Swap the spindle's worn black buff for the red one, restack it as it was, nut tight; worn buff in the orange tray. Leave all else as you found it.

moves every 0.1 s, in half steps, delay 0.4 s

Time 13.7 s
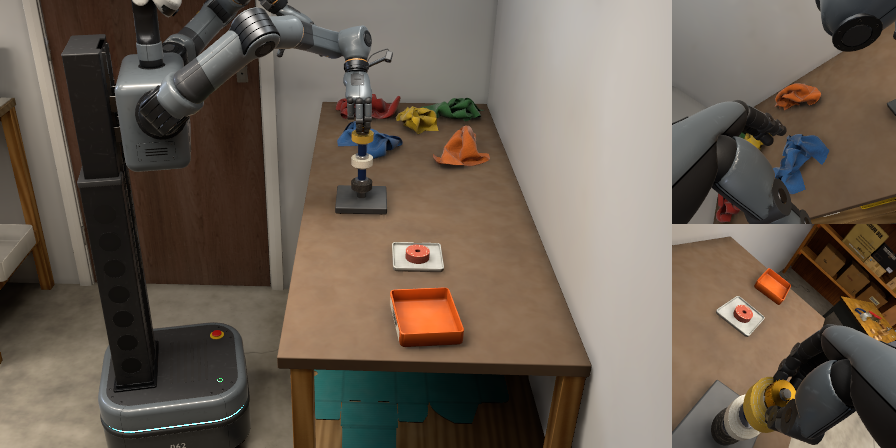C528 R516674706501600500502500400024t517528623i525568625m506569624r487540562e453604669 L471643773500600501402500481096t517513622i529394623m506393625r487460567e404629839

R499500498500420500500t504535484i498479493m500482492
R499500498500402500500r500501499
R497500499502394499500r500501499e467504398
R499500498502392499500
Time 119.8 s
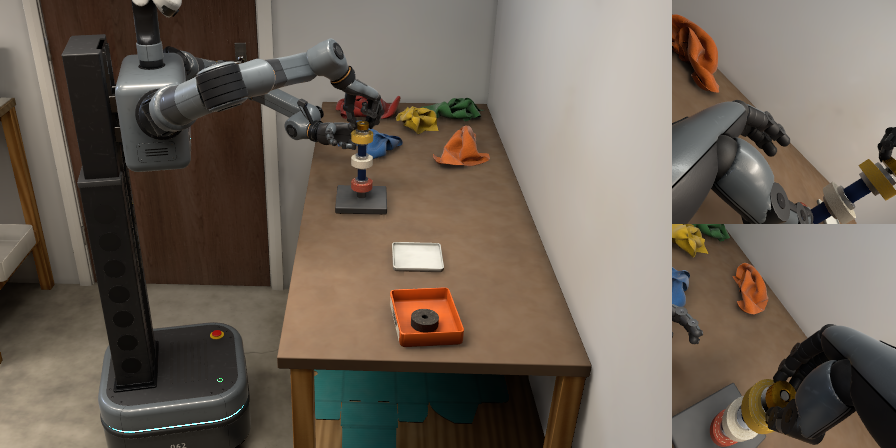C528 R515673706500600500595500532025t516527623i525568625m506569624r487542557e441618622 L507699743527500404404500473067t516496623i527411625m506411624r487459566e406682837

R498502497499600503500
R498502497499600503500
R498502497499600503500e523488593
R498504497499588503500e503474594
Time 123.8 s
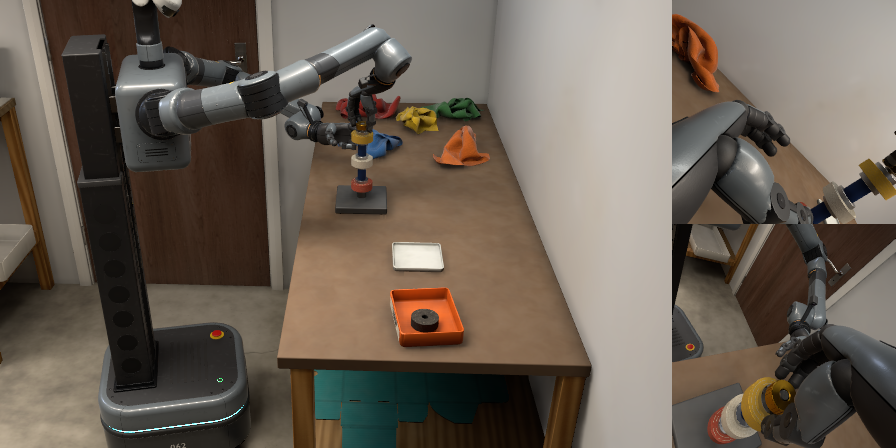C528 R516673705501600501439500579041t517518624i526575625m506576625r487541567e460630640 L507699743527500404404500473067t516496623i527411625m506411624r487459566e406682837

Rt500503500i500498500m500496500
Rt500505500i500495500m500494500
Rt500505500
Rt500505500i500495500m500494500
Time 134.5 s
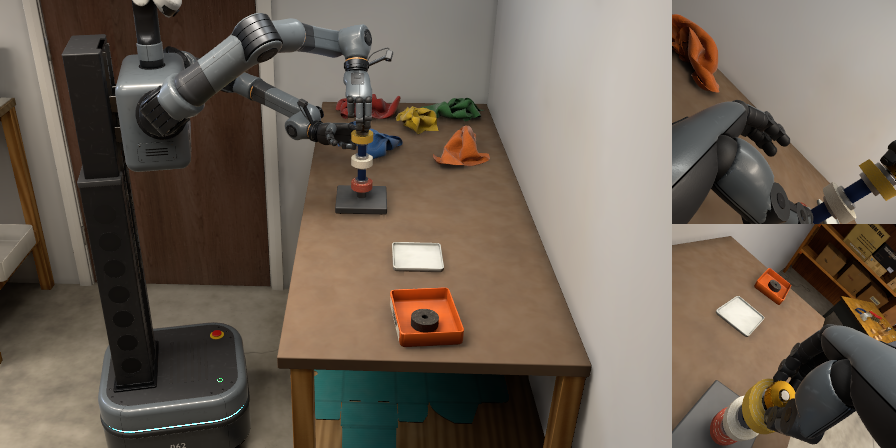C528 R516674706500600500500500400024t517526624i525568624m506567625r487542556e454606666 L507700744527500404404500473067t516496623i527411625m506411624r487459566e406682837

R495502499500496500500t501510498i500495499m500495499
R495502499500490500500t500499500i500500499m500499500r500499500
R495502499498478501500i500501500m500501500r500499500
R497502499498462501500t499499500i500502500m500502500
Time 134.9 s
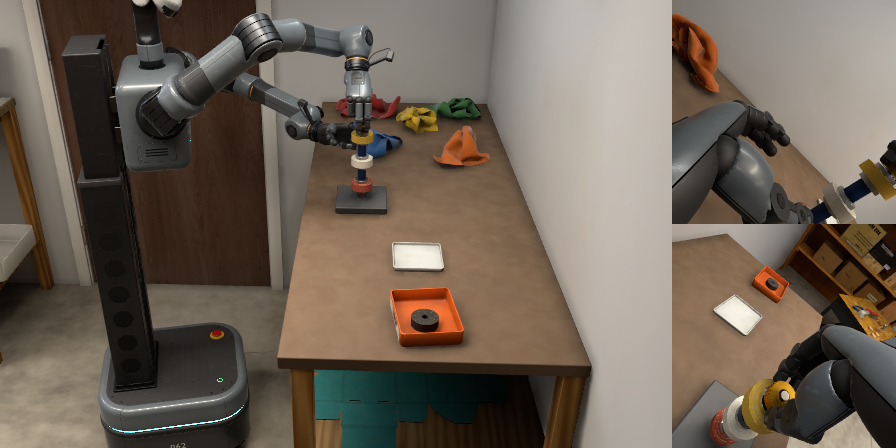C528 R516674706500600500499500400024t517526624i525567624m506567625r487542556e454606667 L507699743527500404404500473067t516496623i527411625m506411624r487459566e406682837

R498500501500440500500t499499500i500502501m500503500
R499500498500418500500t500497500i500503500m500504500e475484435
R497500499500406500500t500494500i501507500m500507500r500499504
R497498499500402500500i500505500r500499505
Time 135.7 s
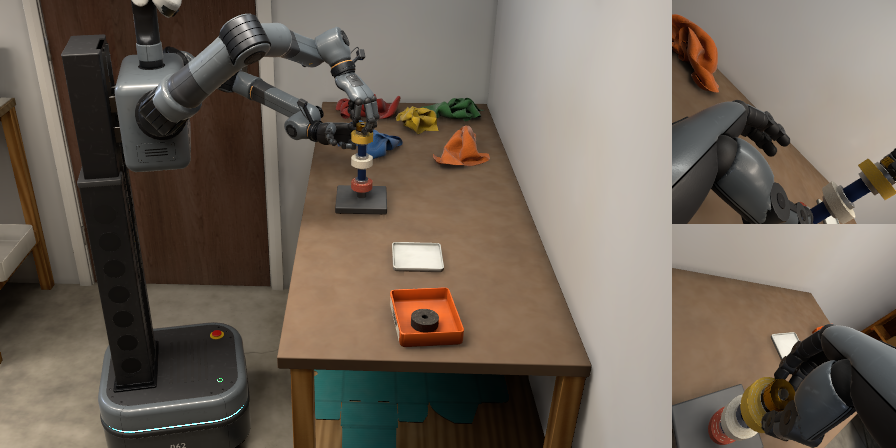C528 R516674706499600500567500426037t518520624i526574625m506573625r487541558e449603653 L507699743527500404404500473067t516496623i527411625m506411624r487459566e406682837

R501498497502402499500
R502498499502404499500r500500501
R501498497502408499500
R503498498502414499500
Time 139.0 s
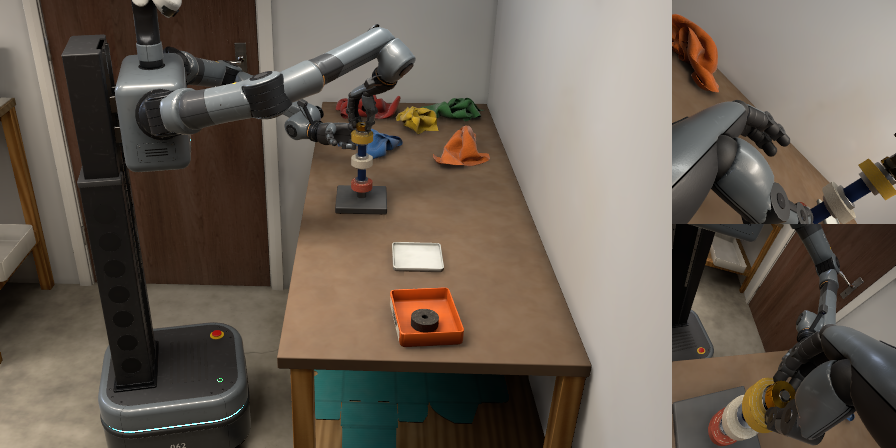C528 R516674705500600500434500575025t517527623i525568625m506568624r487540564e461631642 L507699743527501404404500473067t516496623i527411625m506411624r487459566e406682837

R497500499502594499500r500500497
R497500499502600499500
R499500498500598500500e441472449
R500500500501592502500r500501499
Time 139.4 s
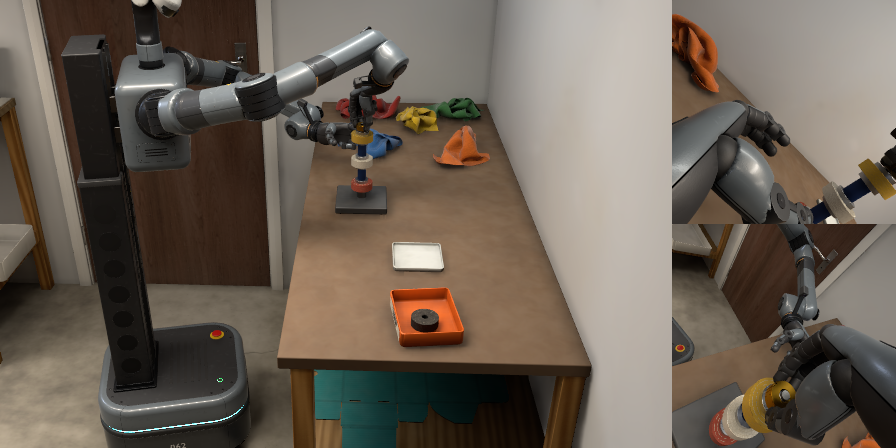C528 R516674705500600499460501592025t517527623i525568625m506568624r487540560e458630636 L507699743527500404404500473067t516496623i527411625m506411624r487459566e406682837

R500500500502588499500
R499500498502586499500
R499500498500586500500r500501499e485480498
R499502498500590500500
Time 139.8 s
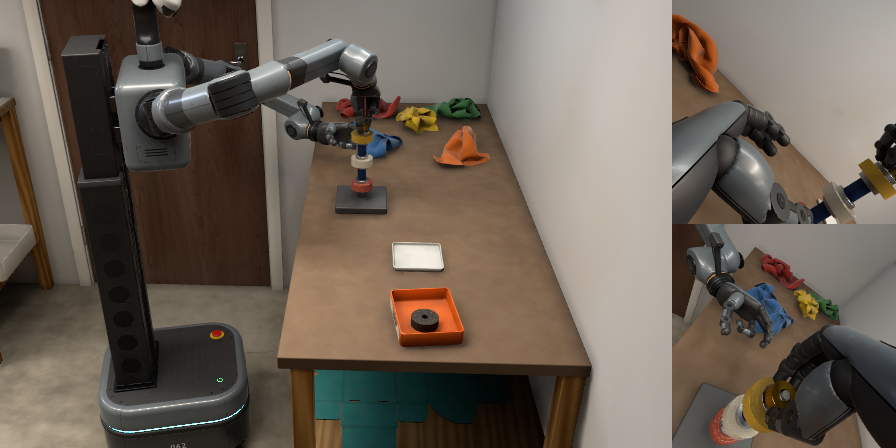C528 R516674706500600499532501595024t516527623i525568624m506568625r487540558e446625623 L507699743527500404404500473067t516496623i527411625m506411624r487459566e406682837

R499502498500596500500
R499502498498600501500e526476543
R499502498498600501500
R499502498498600501500
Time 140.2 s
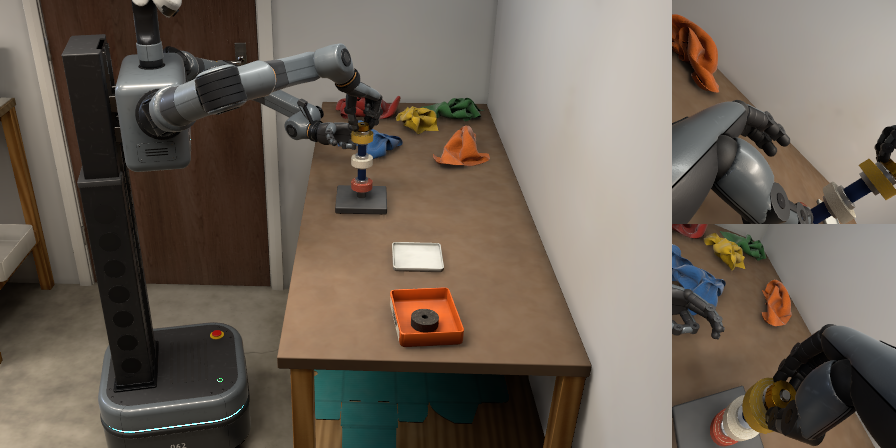C528 R516674706499600500584501554024t516527623i525568624m506568625r487542557e440620619 L507699744527500404404500473067t516496623i527411625m506411624r487459566e406682837

R499502498498600501500e540470583
R498502497497600502500
R498502497498600504500
R498502497499600503500e530492589
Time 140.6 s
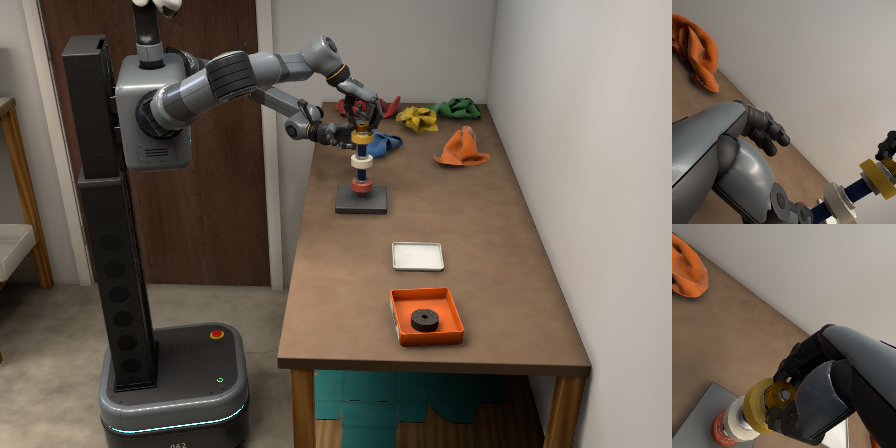C528 R516674706500600501598500483024t517527623i525568625m506568624r487542557e445616628 L507699744527500404404500473067t516496623i527411625m506411624r487459566e406682837

R498502497499600503500e517484595
R496502498499588503500e504474593
R496502498498572501500e494474583
R496500498498544501500e492484553
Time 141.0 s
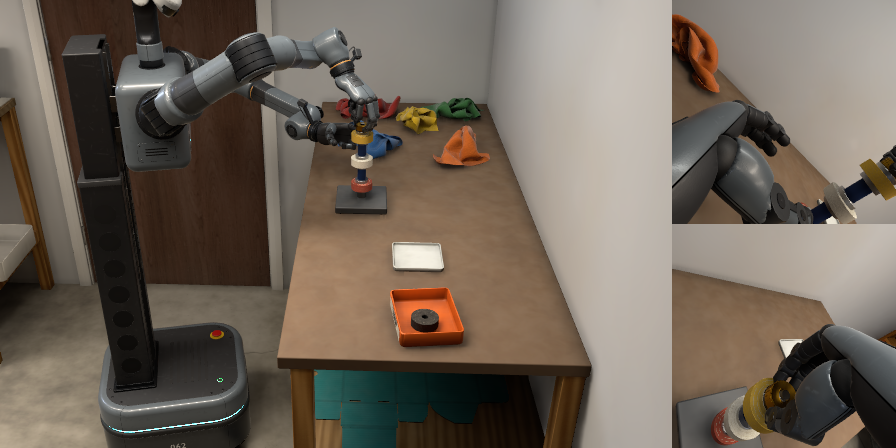C528 R516674706500600501559501419025t517527623i525568624m506567624r487542557e453611645 L507699744527500404404500473067t516496623i527411625m506411624r487459566e406682837

hold
hold
hold
R495500499500494500500t501517496i499491498m500493498r500501500
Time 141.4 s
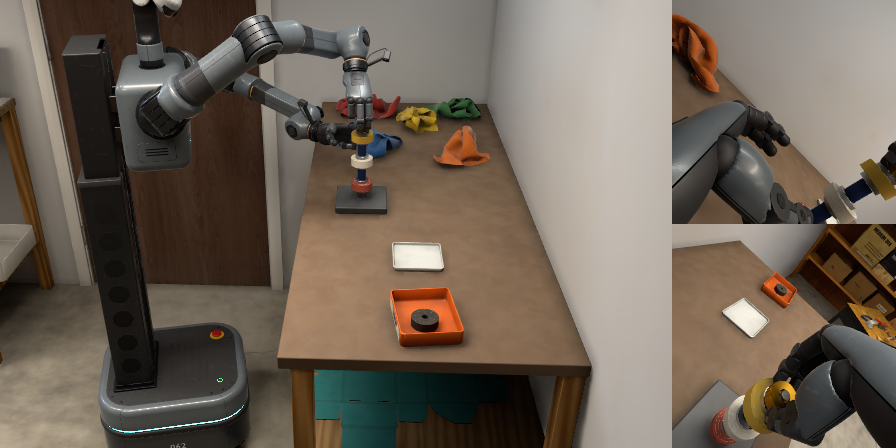C528 R516674706500600500503500400024t517526623i525567624m506567624r487542557e455607665 L507700744527500404404500473067t516496623i527411625m506411624r487459566e406682837

R496500500500486500500t500507498i500496499m500497499
R496500500501472502500t500499500i500501500m500501500r500499500
R496500500501456502500r500499500
R497502499500430500500t499498500i500501500m500502500
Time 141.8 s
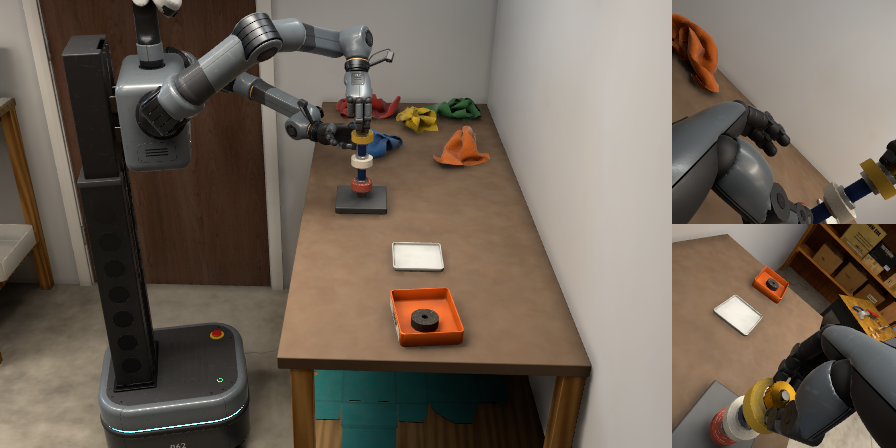C528 R516674706500600500500500400024t517526623i525567624m506567624r487542557e454606668 L507699743527500404404500473067t516496623i527411625m506411624r487459566e406682837

R497500499500410500500t499498500i500502500m500503500e473486428
R497500499500402500500t499496500i500504500m500505500
R497500499502400499500t500495500i501506500m500506500r500499505
R498498501502400499500t500496500e468514407
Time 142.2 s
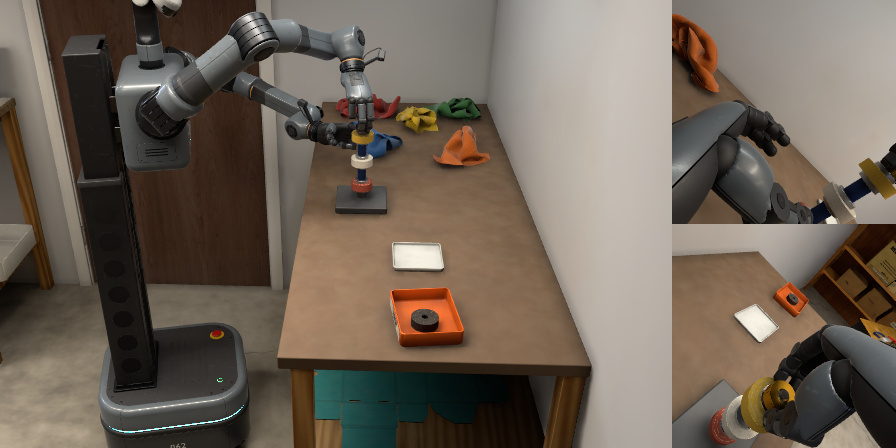C528 R516674706499600500526500403028t518524623i526569625m506568624r487542557e453605663 L507699743527500404404500473067t516496623i527411625m506411624r487459566e406682837

R500498500501402497500r500500507
R500498500501400497500r500499506
R499500498500400500500e469534425
R501500497500404500500i500499500
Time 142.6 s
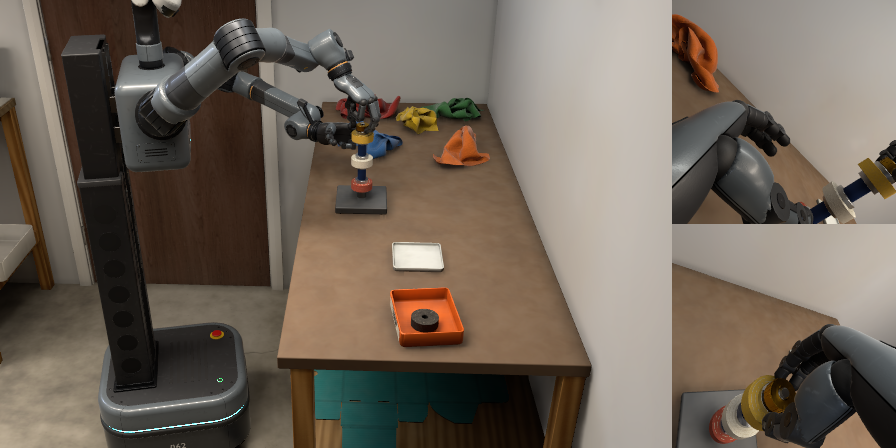C528 R516674706499600500584501446037t517520623i526574625m506573624r487541559e447604646 L507699743527500404404500473067t516496623i527411625m506411624r487459566e406682837

R502498499502406499500r500500501
R502498499502410499500
R503498498502416499500
R503498498502416499500e518536491
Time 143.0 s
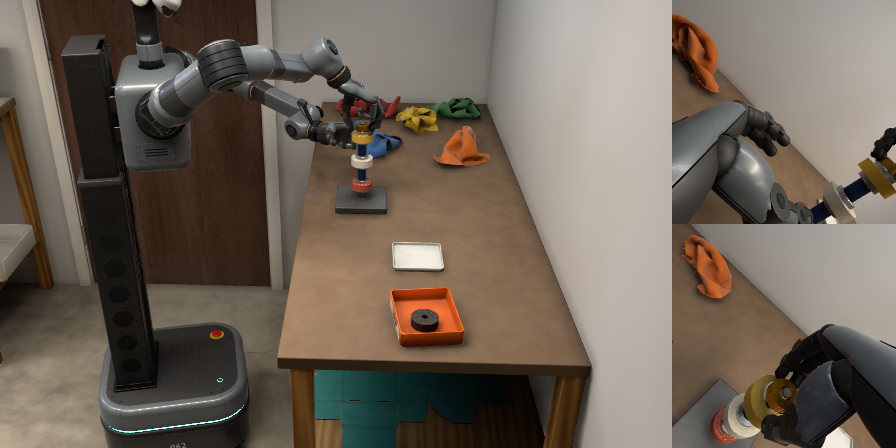C528 R515674706499600499598501518041t517518623i526576625m506575624r487540566e440610628 L507699743527501404404500473067t516496623i527411625m506411624r487459566e406682837

R503498498500412500500e536552497
R502498496500410500500
R503500498500404500500
R501498502500402500500
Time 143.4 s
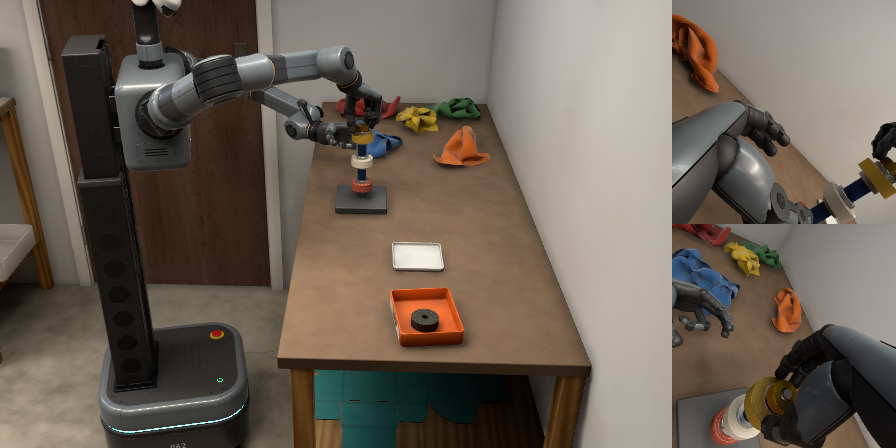C528 R515674706500600499566501575040t517518623i526575625m506575624r487540566e439616621 L507699743527501404404500473067t516496623i527411625m506411624r487459566e406682837

R501498502499402503500
R501500502499406503500e559524575
R501500502501420502500
R500498500500442500500
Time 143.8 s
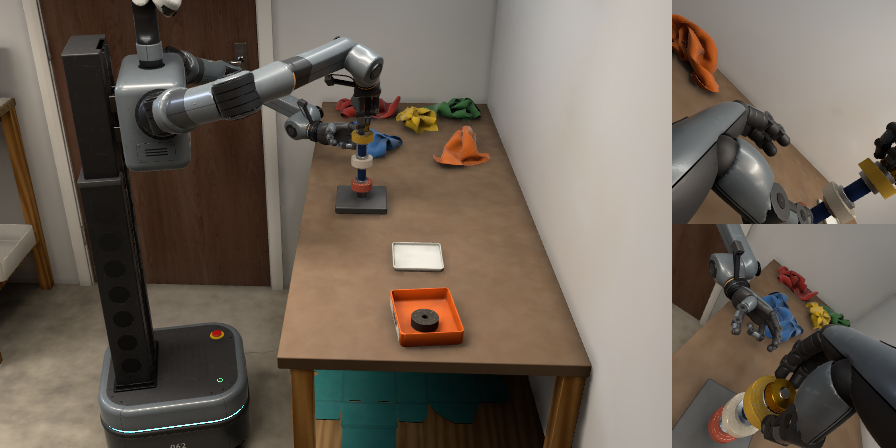C528 R516674705501600499501501600040t517518623i526575625m506575624r487540566e448625624 L507699743527501404404500473067t516496623i527411625m506411624r487459566e406682837

R497500499498470501500
hold
hold
hold
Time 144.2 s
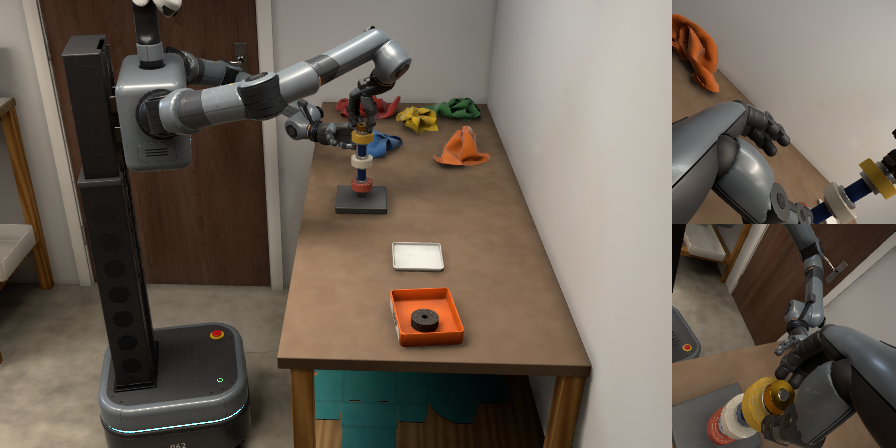C528 R516674706501600501441500581040t517518623i526575625m506575624r487540566e459630638 L507699743527500404404500473067t516496623i527411625m506411624r487459566e406682837

Rt500504500i500496500m500496500
Ri500495500
Rt500504500i500495500m500496500
Rt500504500i500495500m500496500
Ri500495500m500496500
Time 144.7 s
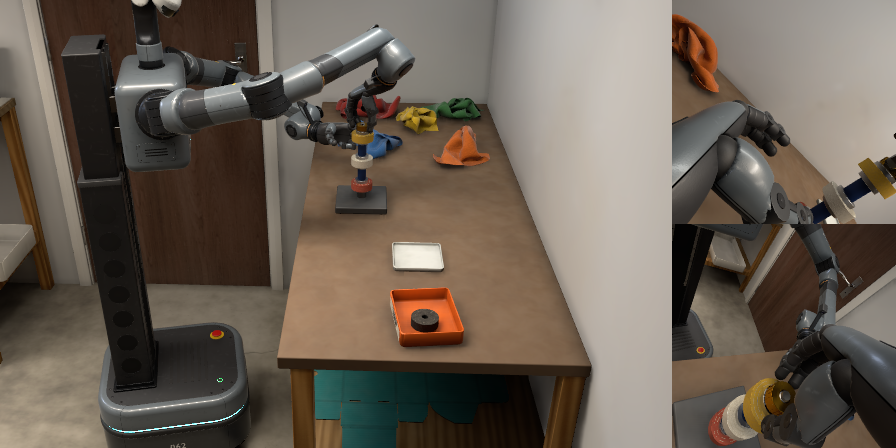C528 R516674705500600500435500576040t517518623i526575625m506575624r487540566e461631641 L507699743527501404404500473067t516496623i527411625m506411624r487459566e406682837

Rt500503500i500495500m500496500
Rt500503500i500500499m500501500
R502500499t500505499i500497499m500498499
Rt501512497i499493498m500495498r500500498
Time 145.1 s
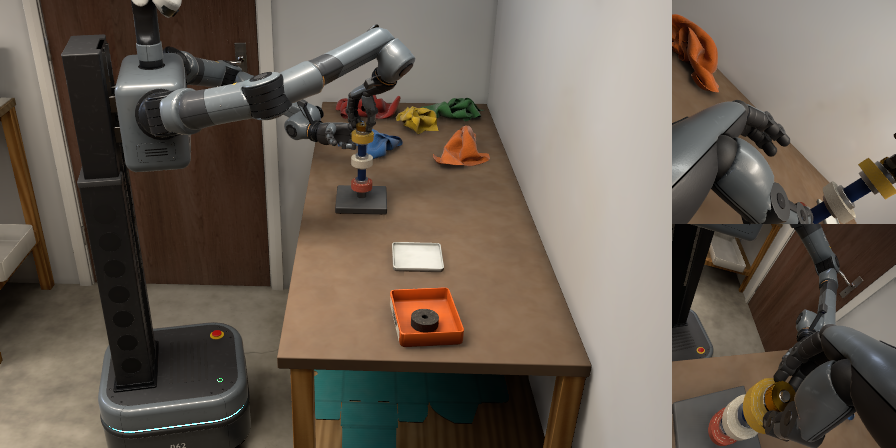C528 R516674705500600500435500576030t517523623i526569625m506570624r487540566e461631641 L507699743527500404404500473067t516496623i527411625m506411624r487459566e406682837

Rt501519495i499488498m500490497r500500497
R500500500500506500500i499488497m500490497
R500500500500526500500t502519495i499488497m500490497r500500497e487490478
R500500500500552500500m500490497r500500497
R500500500500578500500
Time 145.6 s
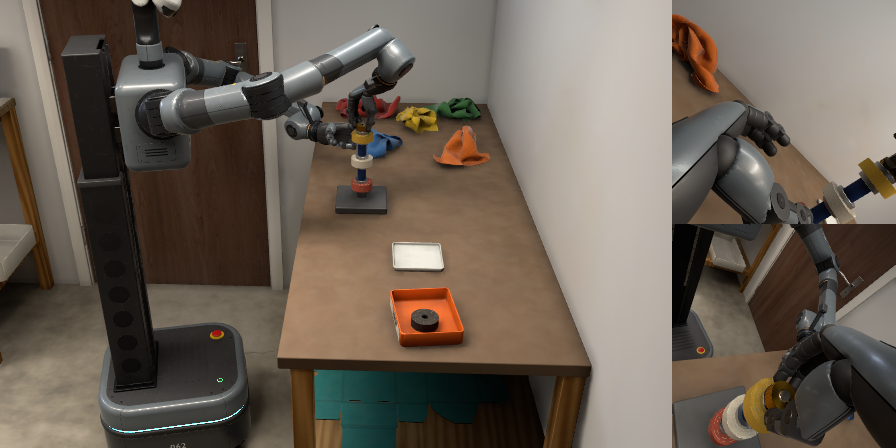C528 R516674705500600500435500576026t517526623i525568625m506569624r487540566e462631642 L507699743527501404404500473067t516496623i527411625m506411624r487459566e406682837

R499500498502594499500r500500497e446476430
R499500498502600499500
R499502498503598501500
R499502498503592501500r500501498e448470464
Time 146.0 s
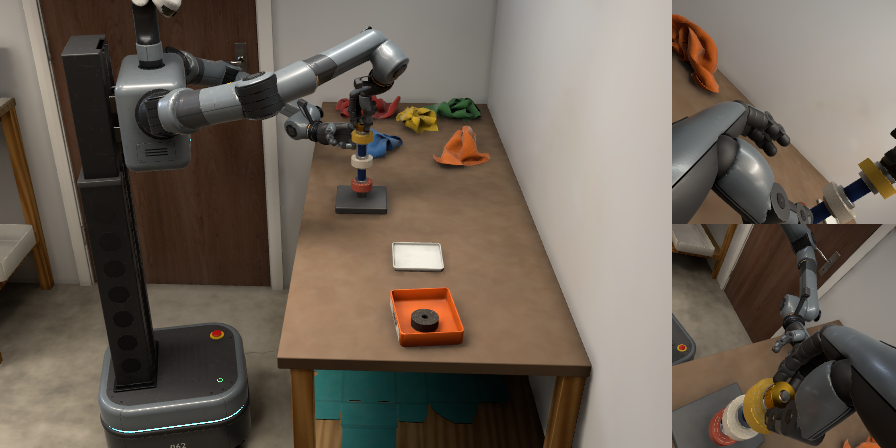C528 R516674706500600499458501591025t517526623i525567625m506567624r487540562e458630636 L507699743527500404404500473067t516496623i527411625m506411624r487459566e406682837

R499502498502588499500
R499502498500588500500
R499502498501588502500r500501498e483478499
R499502498500590500500
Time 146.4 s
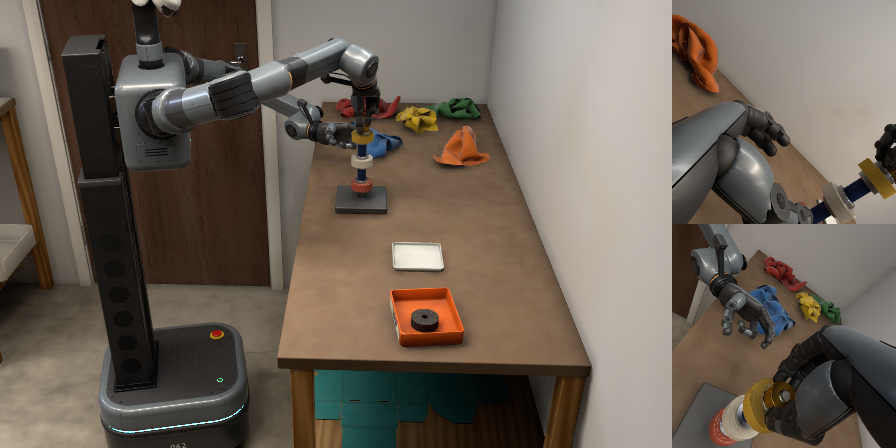C528 R516674706500600499530501595025t517526623i525567625m506568624r487540559e446625623 L507699744527500404404500473067t516496623i527411625m506411624r487459566e406682837

R497504499500594500500
R499504498500596500500
R499504498500598500500e530470554
R499504498500600500500
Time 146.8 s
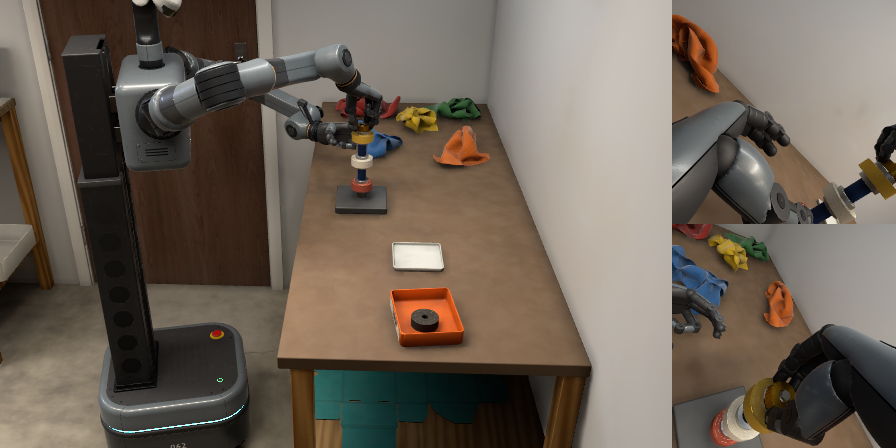C528 R516674706499600499583501556025t517526623i525567625m506568624r487542557e440619620 L507699744527500404404500473067t516496623i527411625m506411624r487459566e406682837

R499504498498602501500
R499504498499602503500e536474591
R499504498499600503500e527472596
R498504497498600501500
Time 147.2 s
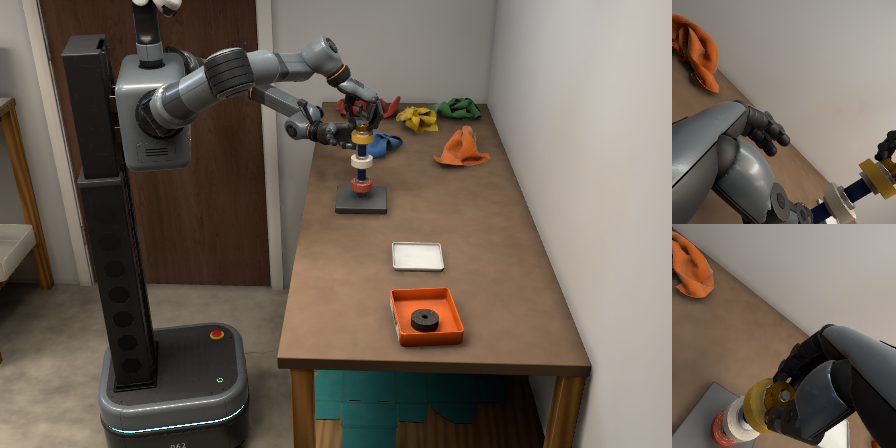C528 R516674706500600501599500487025t517526623i525567625m506568624r487542556e444614628 L507699743527500404404500473067t516496623i527411625m506411624r487459566e406682837

R498504497498600501500e527496591
R496504498499590503500e516494586
R496504498499576503500e503486582
R497502499499550503500e496486560
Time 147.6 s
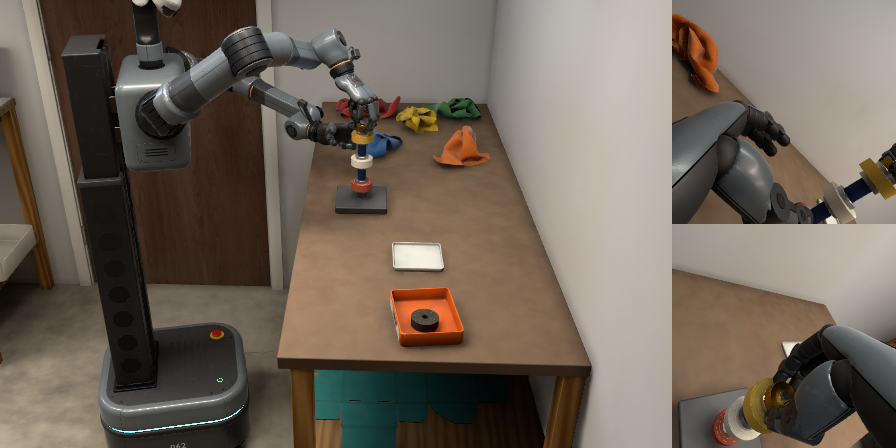C528 R516674706500600501562501422025t517526623i525567625m506567624r487542556e451608646 L507699743527500404404500473067t516496623i527411625m506411624r487459566e406682837

R496502500499522503500
hold
R496502500500500500500
hold
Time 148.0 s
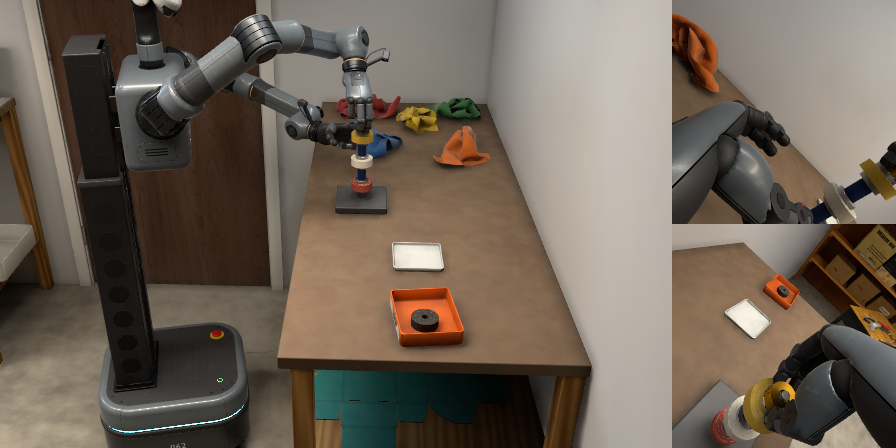C528 R516674706500600500504500400025t518526623i525567625m506567624r487542556e454606665 L507699743527500404404500473067t516496623i527411625m506411624r487459566e406682837

R496502500500498500500t501519495m500492497r500501500
R496502500500494500500t500509498i500495499m500496499
R496502500501490502500t500499500i500501500m500500501r500499500
R496502500501478502500m500501500r500499500
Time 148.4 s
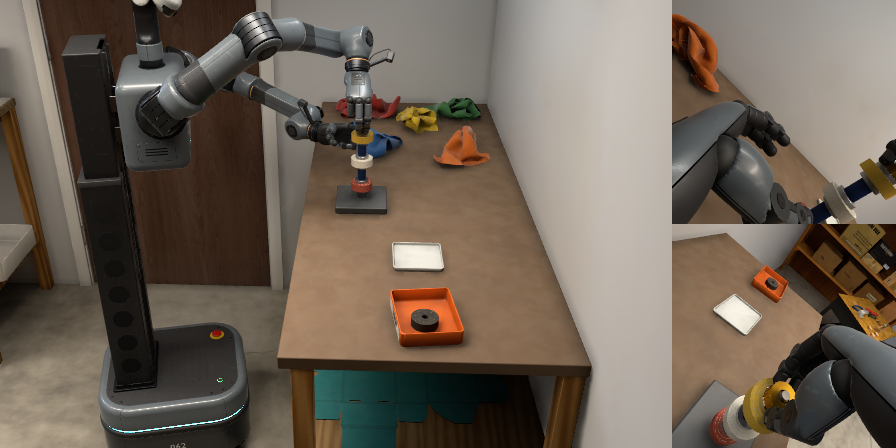C528 R516674706500600500499500400025t518526623i525567625m506567624r487542556e454606668 L507699743527501404404500473067t516496623i527411625m506411624r487459566e406682837

R497504499500464500500t499499500i500501500m500502500
R497502499500442500500t499498500i500502500m500503500
R498500501500418500500t500497500i500503500m500504500e475484438
R498498501500404500500t499494500i501507500m500506500r500499504
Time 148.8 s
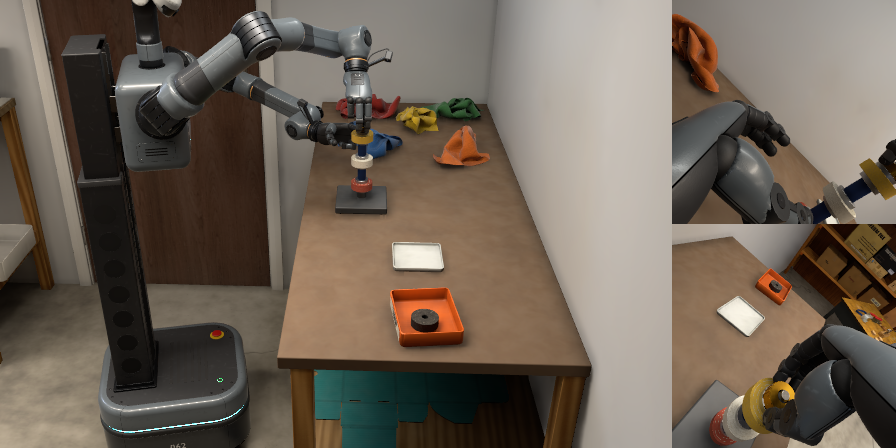C528 R516674706500600500504500400027t518524624i525568625m506567625r487542556e454605667 L507699743527500404404500473067t516496623i527411625m506411624r487459566e406682837

R497498499500402500500t499495500r500499505
R499500498502402499500t499497500i500503500r500499505e470510406
R499500498502402499500r500499506
R499500498502400499500m500501500r500500505
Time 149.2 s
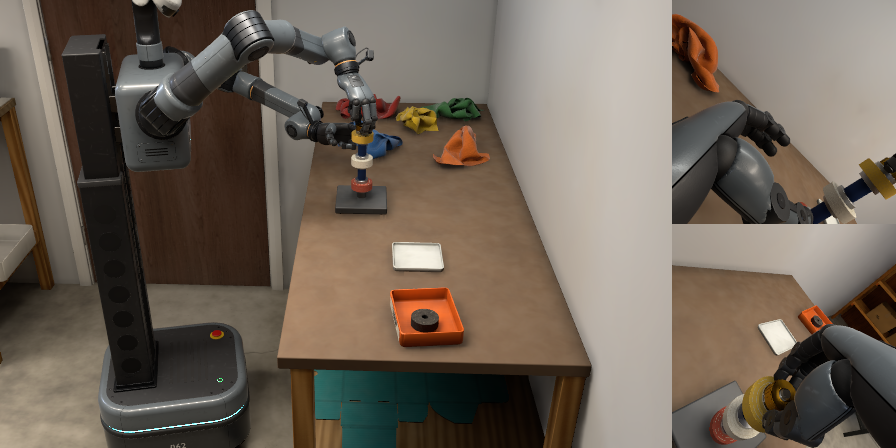C528 R516675706499600500552500415033t518522624i526571625m506571624r487542556e451603658 L507699743527500404404500473067t516496623i527411625m506411624r487459566e406682837

R499500498502400499500r500500504e467536417
R501498497502404499500
R501498497502406499500r500500501
R502500499502410499500e487524466
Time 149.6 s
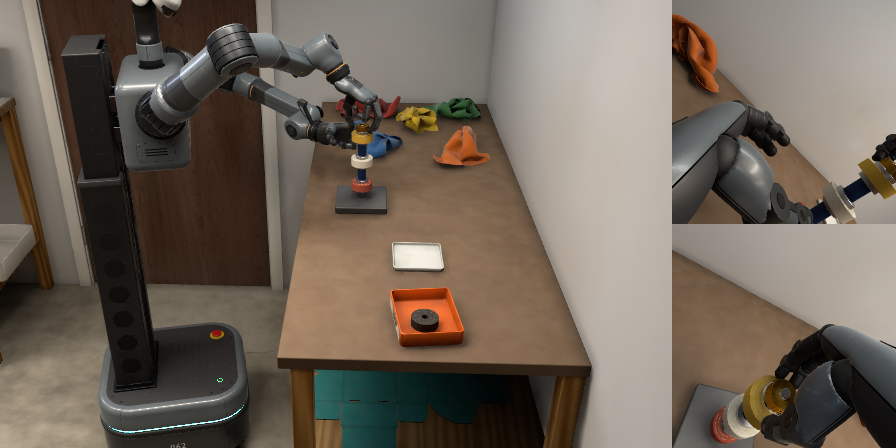C528 R515674706499600499596501474041t517518624i526576625m506575624r487540563e444605639 L507699743527501404404500473067t516496623i527411625m506411624r487459566e406682837

R503500498502414499500
R503498498502416499500e513534487
R503498498500414500500e531552493
R502500496500412500500
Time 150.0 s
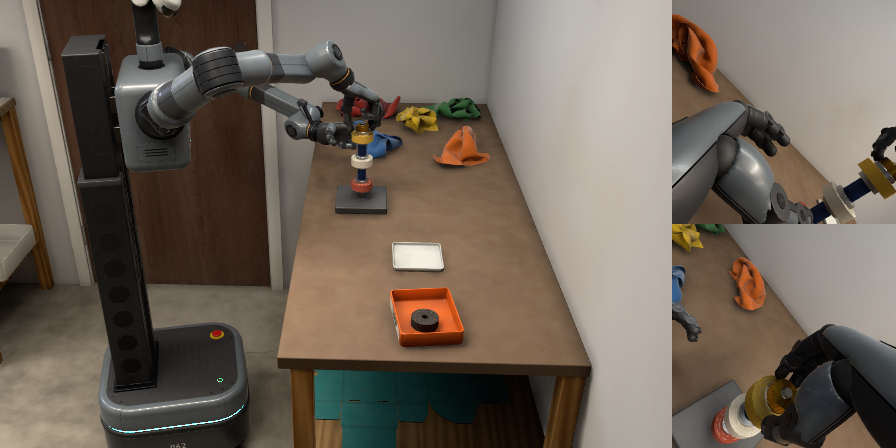C528 R515675706499600499589501545041t517518624i526575625m506575624r487540566e438613624 L507699743527501404404500473067t516496623i527411625m506411624r487459566e406682837

R503500498501408502500
R501498502501404502500
R499498503500402500500
R501498502498402501500
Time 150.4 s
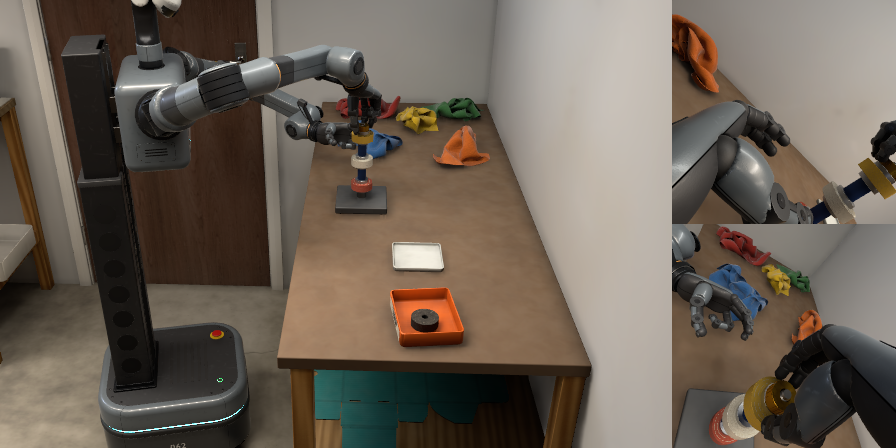C528 R516675705501600499543501590041t517518624i526575625m506575624r487540566e441620621 L507699743527501404404500473067t516496623i527411625m506411624r487459566e406682837

R501500502499414503500
R500502500499430503500e541514564
R500500500499458503500
hold
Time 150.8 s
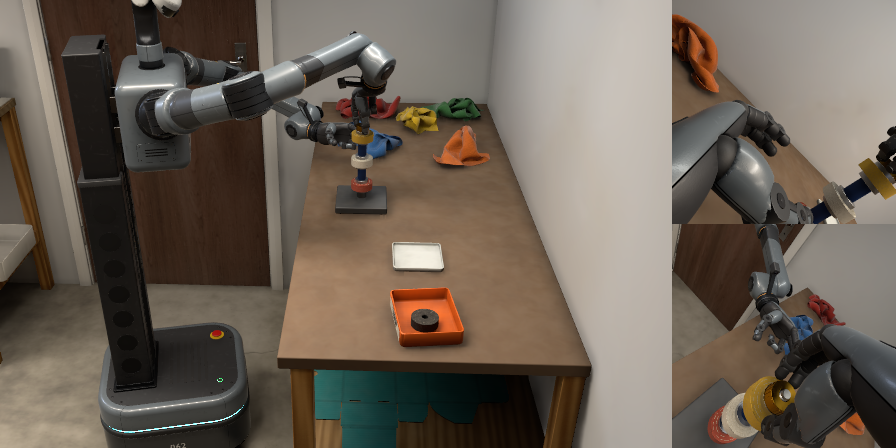C528 R516674705502600500472501596041t517518624i526575625m506575624r487540566e452627629 L507699743527501404404500473067t516496623i527411625m506411624r487459566e406682837

R497500499
hold
hold
hold
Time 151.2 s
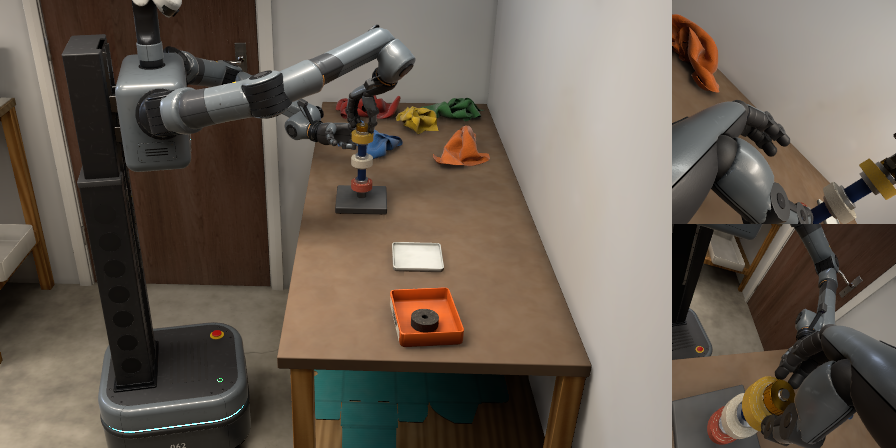C528 R516674706500600501434500575041t517518624i526575625m506575624r487540566e461631641 L507699744527500404404500473067t516496623i527411625m506411624r487459566e406682837

Rt500505500i499494500m500495500
hold
Rt500505500i499494500
Rt500504500i499493499m500495500
Rt500504500i499493499m500495500
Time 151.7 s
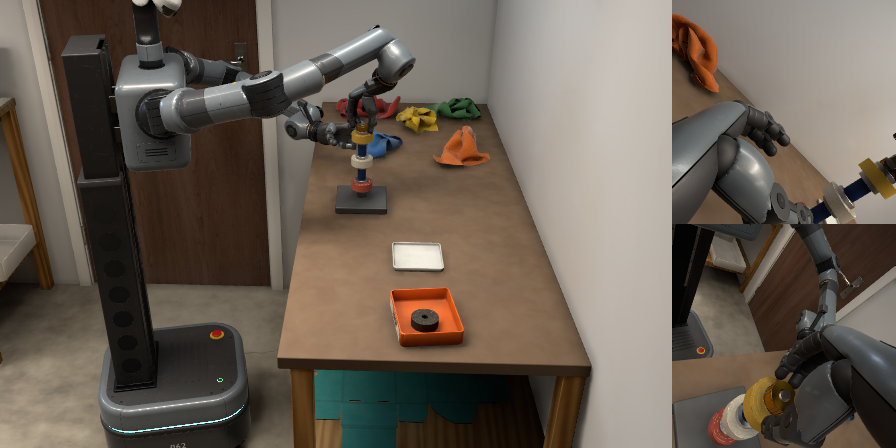C528 R516674705500600500434500576041t517518624i526575625m506575624r487540566e461631642 L507699743527500404404500473067t516496623i527411625m506411624r487459566e406682837

Rt500504500i500499500
Rt500503499i500497499m500499499
Rt501513497i499493498m500495498r500500498
Rt502519495i499489497m500492497r500500497
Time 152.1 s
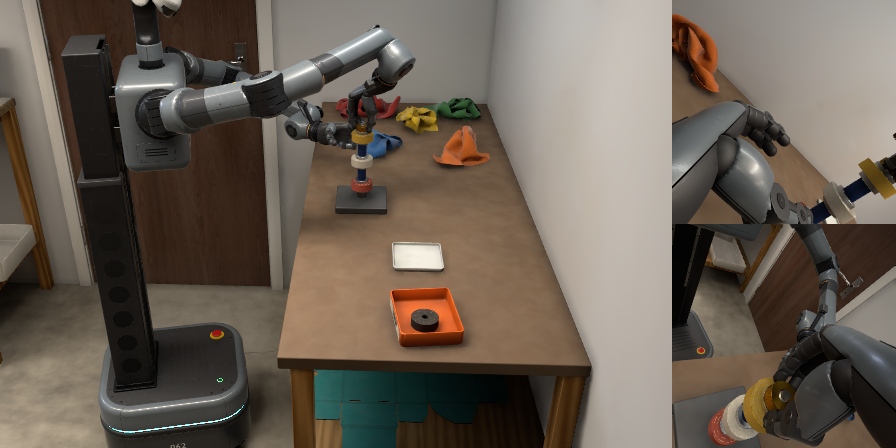C528 R516674705500600500434500576029t517524624i525568625m506569625r487540566e461631642 L507699743527500404404500473067t516496623i527411625m506411624r487459566e406682837

Rt502517495
R500500500500510500500t502517495i499489497m500491497r500500497
R500500500500530500500r500500497
R500500500500552500500
R499500498500574500500r500500497e457478440
R499500498500588500500t502520495i499488497m500490497
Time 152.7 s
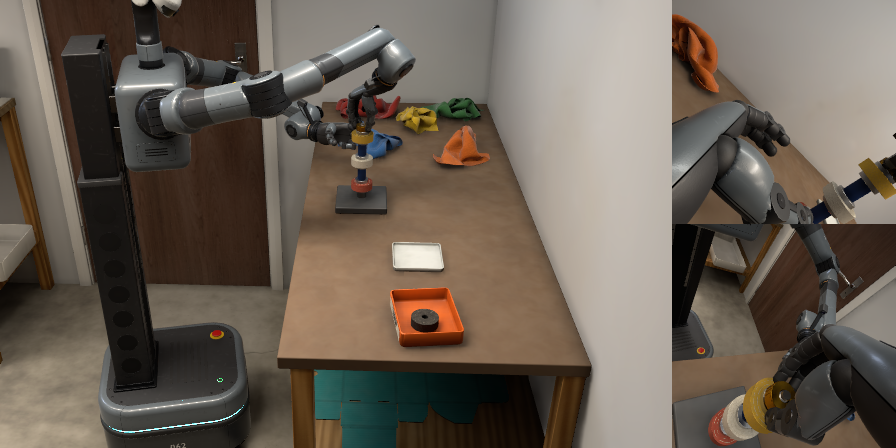C528 R516674705500600500434500576025t517526623i525567625m506568624r487540564e461631642 L507699743527500404404500473067t516496623i527411625m506411624r487459566e406682837

R499500498502592499500t502522493i499486496m500489496r500501497
R499500498502592499500t503525492i499485496m500488496
R499502498500590500500r500501498e450472463
R500502500500590500500t503524492r500501499
